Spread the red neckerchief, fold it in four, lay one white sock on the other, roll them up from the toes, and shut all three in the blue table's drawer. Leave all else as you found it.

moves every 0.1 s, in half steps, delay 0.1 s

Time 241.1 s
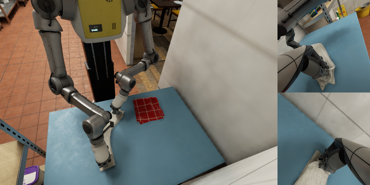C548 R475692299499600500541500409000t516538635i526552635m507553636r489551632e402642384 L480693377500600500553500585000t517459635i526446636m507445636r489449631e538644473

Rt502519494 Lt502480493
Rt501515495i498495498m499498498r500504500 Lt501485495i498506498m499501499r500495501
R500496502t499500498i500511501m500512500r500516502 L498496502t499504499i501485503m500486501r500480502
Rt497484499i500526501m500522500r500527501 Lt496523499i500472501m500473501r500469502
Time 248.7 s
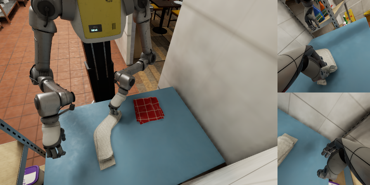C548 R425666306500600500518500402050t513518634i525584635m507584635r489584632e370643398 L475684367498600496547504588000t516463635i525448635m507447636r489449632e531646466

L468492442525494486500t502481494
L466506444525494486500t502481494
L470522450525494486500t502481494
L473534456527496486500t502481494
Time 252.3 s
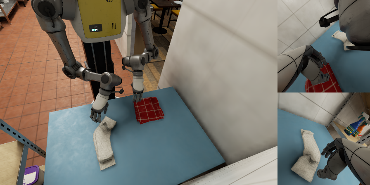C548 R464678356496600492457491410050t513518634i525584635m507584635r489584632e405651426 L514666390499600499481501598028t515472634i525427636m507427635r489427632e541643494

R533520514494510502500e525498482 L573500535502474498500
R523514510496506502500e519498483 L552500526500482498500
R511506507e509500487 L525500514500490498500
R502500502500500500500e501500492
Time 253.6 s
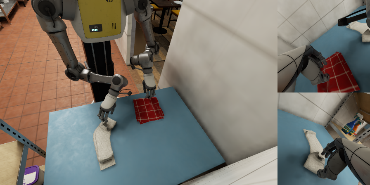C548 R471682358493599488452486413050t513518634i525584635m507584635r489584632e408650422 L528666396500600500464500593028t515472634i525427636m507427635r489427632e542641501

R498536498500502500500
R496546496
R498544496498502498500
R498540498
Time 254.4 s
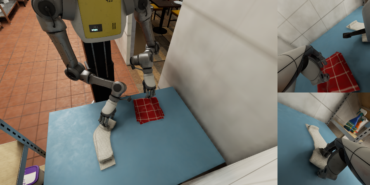C548 R471694357493599487451485414050t513518634i525584635m507583635r489584632e408650423 L528666396500600500464500593028t515472634i525427636m507427635r489427632e542641501

hold
R496500498498500500500t500502500i500498500m500499500r500497499
R496500496t501506500i500495500m500496500r500494499
R496502496496500502500
R496502496496500502500i500495500m500496501r500495500
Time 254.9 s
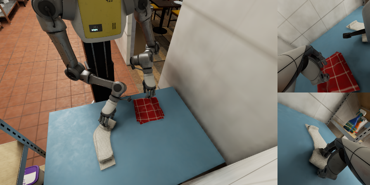C548 R470694356492599486451484414044t514521634i525581635m507581635r489580631e408650423 L528666396500600500464500593028t515472634i525427636m507427635r489427632e542641501

R494502496496500502500t501503500i500495500m500496501r500496500
R494502496496500502500t500503500i500495500m500496500r500496500
R496502496494500502500t500503500i500495500m500495500r500496500
R496502498492500503500t501503500i500495500m500495500r500496500
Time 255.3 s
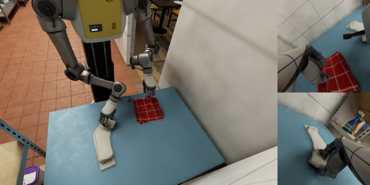C548 R470694356490598483451481415035t514525634i525575636m507576635r489575631e407650422 L528666396500600500464500593028t515472634i525427636m507427635r489427632e542641501

R494502498492500505500t501503500i500495500r500496500
R494502496492500505500t501504500i500494500m500495500r500496500e497500488
R496502496490500507500i500494500m500495500r500496500
R496504496488500507500t500503501i500494500m500495500r500496500
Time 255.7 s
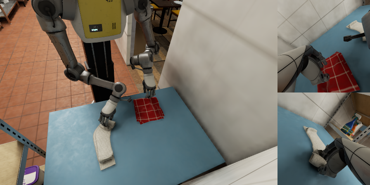C548 R469694354487596477452473416024t515529634i525568636m507570635r489569631e407650421 L528666396500600500464500593028t515472634i525427636m507427635r489427632e542641501

R496504498486500507500t500503501i500494500m500495500r500496500
R496504498484500507500t500503501i500494500m500495500r500496500
R494506496488500507500t501505500i500493500m500495500r500496500
R494508494t501505500i500493499m500494500r500496500
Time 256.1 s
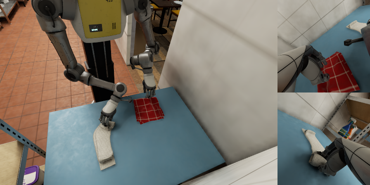C548 R469694354483593468453464419015t516533634i525563636m507566636r489564631e408650420 L528666396500600500464500593028t515472634i525427636m507427635r489427632e542641501

R494508494t501505500i500492499m500494499r500496500
R494506496t501504500i499492499m500493499r500496500
Rt500499500i499492499m500493499r500496500
R494508498i499497498m500493499r500496500
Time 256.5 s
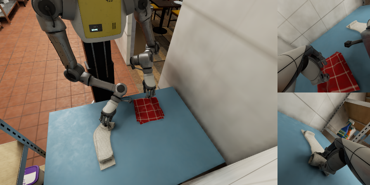C548 R469694353482593467454463419008t516535635i526558637m507561637r489559631e407650419 L528666396500600500464500593028t515472634i525427636m507427635r489427632e542641501

Rt501506499i499494498m499497499r500495500
R496508500500500502500t501512497i498492497m499496497r500494500
Rt502518495i498490496m499495497
Rt502520494i497489496m500494497
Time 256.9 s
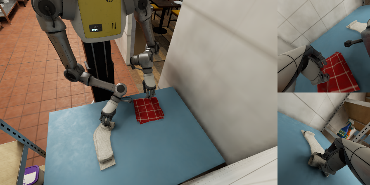C548 R469694353482593467454463420006t516535635i525554636m506560636r489554631e408650419 L528666396500600500464500593028t515472634i525427636m507427635r489427632e542641501

R494508498t502520494
Rt502520494
Rt502520494
R494504498502500500500t502519494
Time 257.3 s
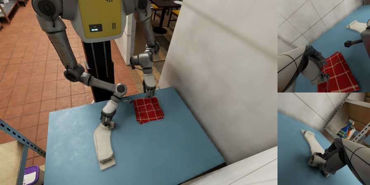C548 R469694353482593467454463420005t516536635i525555636m507559636r489553631e408650419 L529666396500600500464500593028t515472634i525427636m507427635r489427632e542641501

R492486495512496493500t502519494
R491464487523492488500t502519494
R489452481527486486500t502519494 L496498500
R487456479527482488500t502519494
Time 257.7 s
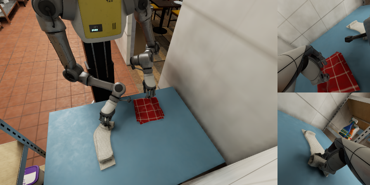C548 R468688351490597479456477413005t516536635i525555636m507559636r489552631e404651419 L528666396500600500464500593028t515472634i525427636m507427635r489427632e542641501

R484466475525480488500t502519494e470498474
R486472471525478490500t502520494
R486478469524474492500t502520494
R484484469524472492500t502520494
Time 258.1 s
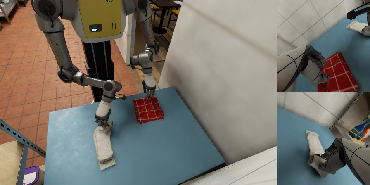C548 R466683347498600495468494405005t516536635i525554636m507559635r489552631e398650413 L528666396500600500464500593028t515472634i525427636m507427635r489427632e542641501

R484492469524474492500t502520494m499494498e464492448
R484496469524474494500t502520494e466490442
R486500469524472496500t502520494i497489496
R486504469524472496500t502520493i497488495
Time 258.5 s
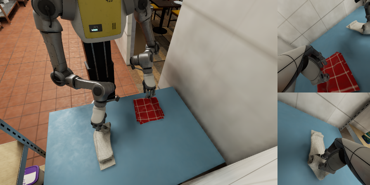C548 R463682341501599512487512402005t516536635i525555636m506559636r489552631e391648403 L528666396500600500464500593028t515472634i525427636m507427635r489427632e542641501

R488510469526474498500t502521493m500494497
R488516469526476500500t502521493
R490522473528480500500t502520493e490480439
R490528477530482502500t502520493e494478440
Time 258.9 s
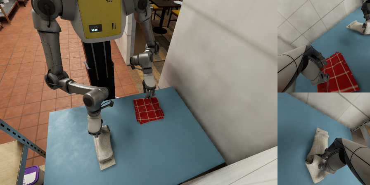C548 R461685335498595530505530405004t516536635i525555636m506559636r489552631e389645393 L528666396500600500464500593028t515472634i525427636m507427635r489427632e542641501

R493530480530486502500t502520493e507480449
R495530484528490502500t502520493
R495520492516494501500t502520493
Rt502520493
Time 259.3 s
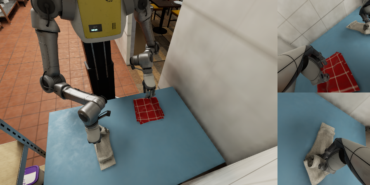C548 R459691332492587549513550414004t516536635i525555636m506559636r489552631e391642385 L528666396500600500464500593028t515472634i525427636m507427635r489427632e542640501

R498498502500500500500t502520493
Rt502520493 L498498502
Rt502520493
Rt502520493
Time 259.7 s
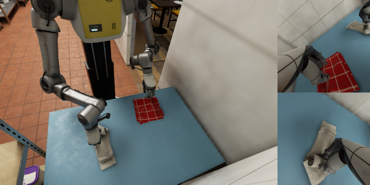C548 R459691332492587550513550414004t516536635i525555636m506559636r489552631e391642385 L528666396500600500464500593028t515472634i525427636m507427635r489427632e542641501

Rt502520493
Rt502520493
R500498502t502520493
Rt502520493
Rt502520493
Rt502520493
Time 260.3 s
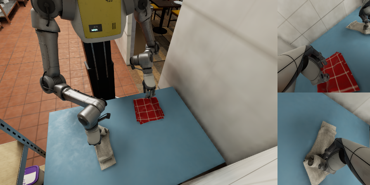C548 R459691332492587549513550414005t516536635i525555636m506559636r489552631e391642385 L528666396500600500464500593028t515472634i525427636m507427635r489427632e542641501

Rt502520493
Rt502517495i498492497m500497498r500502501
Rt500503498i500506501m500508500r500509501
R500496502t498487499i501520501m500521500r500527501
R500494502t497481499i500527500m500517499r500532501
Rt497480500i499521499m500516500r500521499
R498496500t498490500i499512498m500509500r500508498
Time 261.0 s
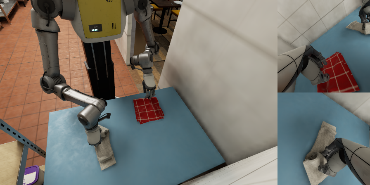C548 R460691332492587549513550414038t514523634i526577637m507577635r489581633e391642385 L528666396500600500464500593028t515472634i525427636m507427635r489427632e542641501

R498486500496500498500t500498500i499505499m500505500
R498470496486500497500i500504499m500502500r500501500
R500458498476500496500t500501500i500501500
R502454502470500496500
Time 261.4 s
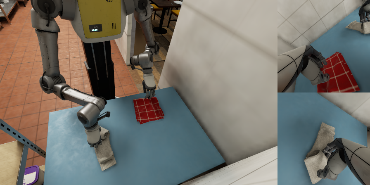C548 R460687331494590544514544411050t513518634i525585635m507583635r489584631e389642386 L528666396500600500464500593028t515472634i525427636m507427635r489427632e542641501

R503462510470506498500
R503476518472516500500
R506490524476524502500
R506498528476526502500
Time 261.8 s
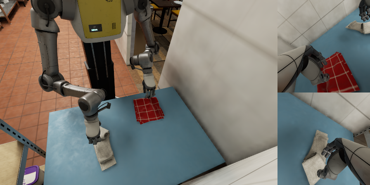C548 R460681332497597524507525403050t513518634i525584635m507584635r489585632e388645392 L528666396500600500464500593028t515472634i525427636m507427635r489427632e542641501

R506502532476526504500
R506502534476526504500
R506502534476526504500
R506502534476526504500
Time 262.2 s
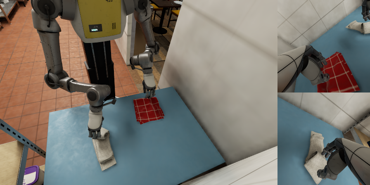C548 R462681337498600508488508401050t513518634i525584635m507584635r489585632e391648402 L528666396500600500464500593028t515472634i525427636m507427635r489427632e542641501

R506504534478526502500e518510533
R506504532478524502500
R504502528480520503500
R504502522486516503500
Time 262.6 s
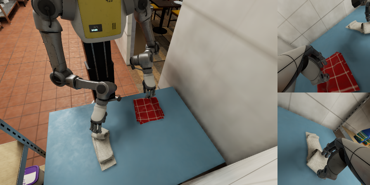C548 R463681343497600492471492405050t513518634i525584635m507584635r489585632e394650409 L528666396500600500464500593028t515472634i525427636m507427635r489427632e542641501

R503502514492510501500
R500500506496504500500
hold
hold
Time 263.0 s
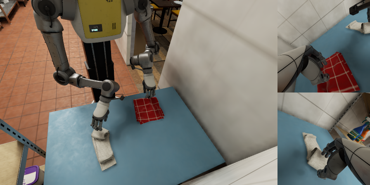C548 R464682345495599487465486407050t513518634i525584635m507584635r489585632e396650410 L528666396500600500464500593028t515472634i525427636m507427635r489427632e542641501

hold
R496518494
R495536486
R493544482500502500500
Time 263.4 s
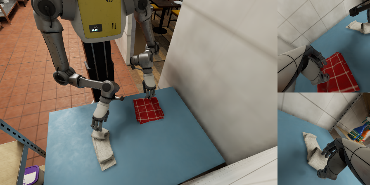C548 R463687343495599487465486407050t513518634i525584635m507584635r489585632e395650410 L528666396500600500464500593028t515472634i525427636m507427635r489427632e542641501

R493542482
R493538486
R495530490
R498516494e495498490
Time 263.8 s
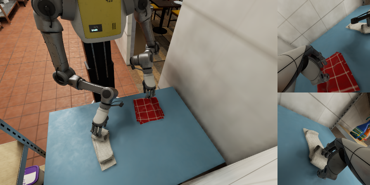C548 R463693340495599487465486408049t513518634i525583635m506583635r489584632e395650410 L528666396500600500464500593028t515472634i525427636m507427635r489427632e542641501

R498508498
R496506500500500500500
hold
Ri500501501m500501501
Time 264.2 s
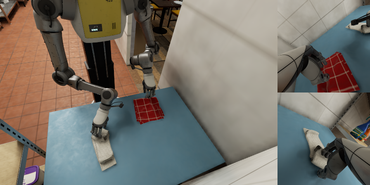C548 R463694340495599486465485408049t513518634i525583635m506583635r489584632e395650409 L528666396500600500464500593028t515472634i525427636m507427635r489427632e542641501

hold
Rt500502500i500499501m500499501r500498500
R496504498500500500500t501505500i500496500m500496500r500495500
R496502496i500494500m500495500r500495500
R496502496498500500500t501504500i500494500m500495500r500495500
R496502496498500502500t501504500i500495500m500495500r500494500
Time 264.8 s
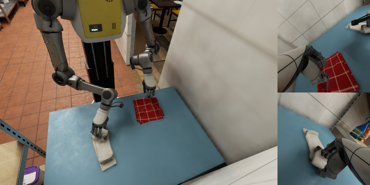C548 R462693339494599484465483408039t514522634i524578636m506578635r489579632e395650408 L528666396500600500464500593028t515472634i525427636m507427635r489427632e542641501

R496504498498500502500i500494500m500495500r500494500
R496504498496500502500t501504500i500494500m500495500r500494500
R496504498496500502500t501504500i500494500m500496500r500494500
R496504498496500502500i500494499m500496500r500494500
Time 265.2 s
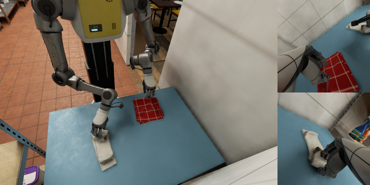C548 R462693338493598481465479409030t515527634i524572636m506572635r489572632e395649408 L528666396500600500464500593028t515472634i525427636m507427635r489427632e542641501

R496504498494500502500t501504500i500494499m500496500r500494500
R496504498492500503500t501504500i500494500m500496500r500494500
R496504498492500503500t501504500m500496500r500494500
R496504500490498503500t501504500i500495500m500496500r500494500
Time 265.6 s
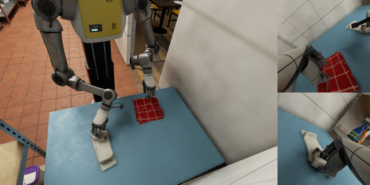C548 R461693337491596475465474410021t515531634i525567636m506568635r489564632e394649408 L528666396500600500464500593028t515472634i525427636m507427635r489427632e542641501

R498504500488498505500t501504500i500493499m500496500r500494500
R498504498486500505500t501505500m500496500r500494500
R498504498488500505500t501505500i500494499m500496500r500494499
R496506498492500503500t501505500i500494500m500496500r500494499
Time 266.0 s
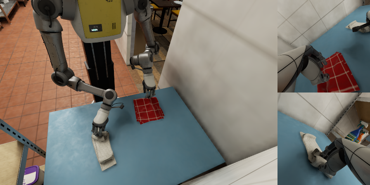C548 R461693336488593467467464413013t516534635i525562636m506563635r489557632e394649407 L528666396500600500464500593028t515472634i525427636m507427635r489427632e542641501

R496506498496500502500t501506500m500496500r500494499
R496506496t501506500i500497500m500496501r500496500
Ri500500499m500495500
Rt501503499m500495500
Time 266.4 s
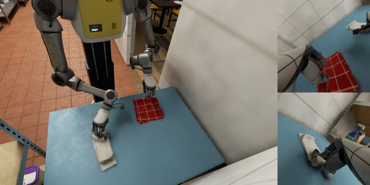C548 R461693335487593465467462413008t516536636i525560636m506560636r489553632e395649407 L528666396500600500464500593028t515472634i525427636m507427635r489427632e542641501

Rm500494499
Rt501509498i499496499m500498499r500500499
Rt502516496i499493498m500497498
Rt503521494i498490497m500495497
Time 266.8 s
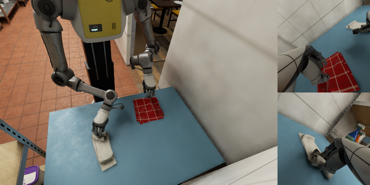C548 R461693335487593465467462413006t516537635i525560636m506559636r489553631e395649407 L528666396500600500464500593028t515472634i525427636m507427635r489427632e542641501

Rt502521493i498490496
Rt502520493
Rt502519493
R496502498504500498500t502519493r500499500
R497482492516496495500t502519494
R497462486527490490500t502519494
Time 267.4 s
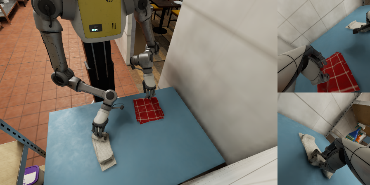C548 R461691334489595471468469410005t517539635i524560635m507559636r489554632e394649407 L528666396500600500464500593028t515472634i525427636m507427635r489427632e542641501

R498452478531482490500t502519494e476492472
R500456476530476492500t502519494
R502464474526472494500t502519493
R504472472526470494500t502519493
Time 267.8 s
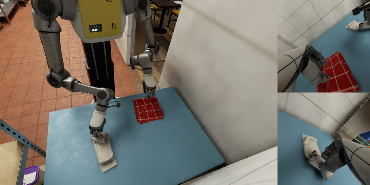C548 R462684331497599488481488403004t517539635i524560635m507559636r489553632e389647400 L528666396500600500464500593028t515472634i525427636m507427635r489427632e542641501

R504478470526470496500t502519493
R506482470524470498500t502519494i499490497
R504490468524468498500t502519494
R506492468524468500500t502519493e488474439
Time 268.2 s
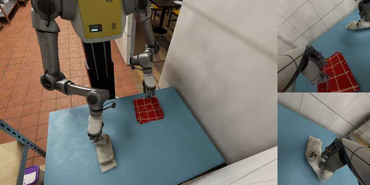C548 R463681324499600508506508400004t517539635i525559636m507559636r489553632e386644390 L528666396500600500464500593028t515472634i525427636m507427635r489427632e542641501

R506498470522468500500t502519493i498490496r500499500e492472436
R506502470522470502500t502519493m499493497
R506508470524470504500t502519493
R506512470526472506500t502519493
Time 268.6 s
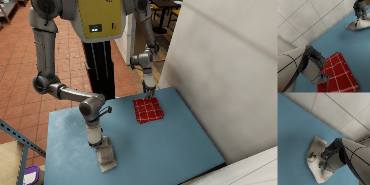C548 R465682318493597524527525407004t517539635i525559635m506559636r489553632e386638378 L528666396500600500464500593028t515472634i525427636m507427635r489427632e542641501

R506520472527474508500t502519493
R506526476527476510500t502520493
R507530479529480510500t502520493
R505530486527486510500t502520493
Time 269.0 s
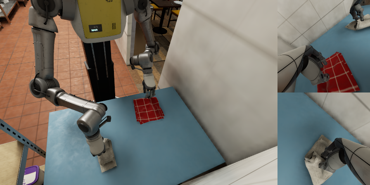C548 R466688314481589541538546419003t517539635i525558635m506559636r489553632e393632367 L528666396500600500464500593028t515472634i525427636m507427635r489427632e542641501

R503518492517494507500t502520493
R500506500t502520493
Rt502520493
Rt502520493
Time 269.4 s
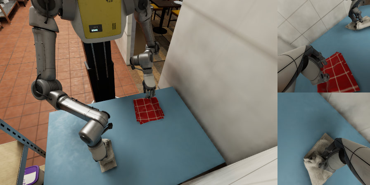C548 R466690313478586545538550422003t517539635i525558635m506559636r489553632e397631364 L528666396500600500464500593028t515472634i525427636m507427635r489427632e542641501

Rt502520493
Rt502520493
R500498500t502516494i499494497m500497498r500502500
Rt499501498i500506500m501508500r500509500
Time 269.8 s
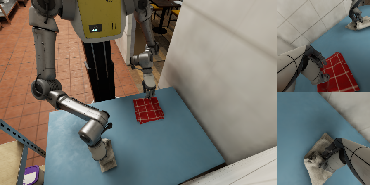C548 R466690313478587545538550422004t517539635i525559635m506559636r489553632e397631364 L528666396500600500464500593028t515472634i525427636m507427635r489427632e542641501

R498496502t497485499i500519500m501520500r500526500
R498496502t497478499i500523500m500517499r500529500
R498494502t497479500i500520500m500516500r500521499
Rt498490500i500509500m500509500
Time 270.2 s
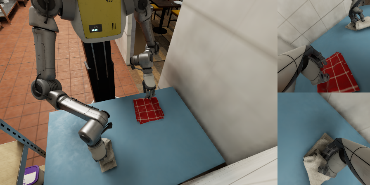C548 R466689313478587545538550422043t514521634i525581635m506578635r489582632e396631364 L528666396500600500464500593028t515472634i525427636m507427635r489427632e542641501

R500486500496500496500
R502472498485500493500
R502460498477500490500
R500458504471500486500
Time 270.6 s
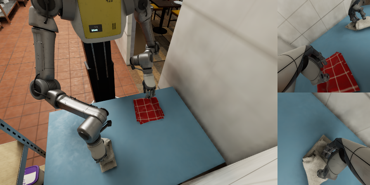C548 R466684312483592535540539417050t513518634i525584635m507584635r489584631e393632365 L528666396500600500464500593028t515472634i525427636m507427635r489427632e542641501

R497468514467504484500
R492482527467508486500
R489496539467512486500
R487502547467514486500
